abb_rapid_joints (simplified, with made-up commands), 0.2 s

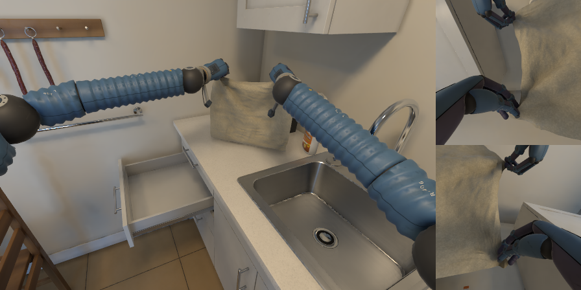R joints 107 25 -82 68 19 -36 16, 1115 -130 1244, 88 -34 -34, 47 72 51, 0, tips 15 37 143, 23 47 142, 6 49 143, -11 42 138. L joints 121 27 -107 69 19 -29 40, 1116 165 1245, 88 32 -35, -47 71 -53, 0, tips 15 -35 143, 23 -49 142, 6 -48 143, -10 -44 137. Torso joints 245. Camera 241 -167 1457, 80 31 -51, 36 -93 0
T_ROB_R: MoveAbsJ [107.3,25.3,-81.9,68.4,19.5,-36.2,16.3], v10, fine, tool0;
T_ROB_R: g_MoveTo 0.0;
T_ROB_R: Set_thumb [14.8,36.9,143.4];
T_ROB_R: Set_index [23.2,46.5,141.8];
T_ROB_R: Set_middle [5.8,48.9,142.5];
T_ROB_R: Set_ring [-10.6,41.8,137.6];
T_ROB_L: MoveAbsJ [121.2,27.0,-107.4,69.1,19.4,-29.5,39.9], v10, fine, tool0;
T_ROB_L: g_MoveTo 0.0;
T_ROB_L: Set_thumb [14.8,-35.5,143.4];
T_ROB_L: Set_index [23.3,-49.4,142.2];
T_ROB_L: Set_middle [6.4,-48.1,142.6];
T_ROB_L: Set_ring [-10.5,-43.6,137.4];
Set_torso [245.3];

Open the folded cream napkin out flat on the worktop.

T_ROB_R: MoveAbsJ [108.7,27.1,-84.4,71.7,26.9,-38.6,15.2], v150, fine, tool0;
T_ROB_R: Set_thumb [15.8,47.9,142.4];
T_ROB_R: Set_index [21.2,41.5,139.8];
T_ROB_R: Set_middle [5.8,44.9,140.6];
T_ROB_R: Set_ring [-10.6,41.7,137.6];
T_ROB_L: MoveAbsJ [124.3,28.1,-111.9,72.3,28.1,-28.3,37.8], v150, fine, tool0;
T_ROB_L: Set_thumb [15.8,-47.5,142.5];
T_ROB_L: Set_index [21.3,-43.4,140.2];
T_ROB_L: Set_middle [5.4,-44.1,140.6];
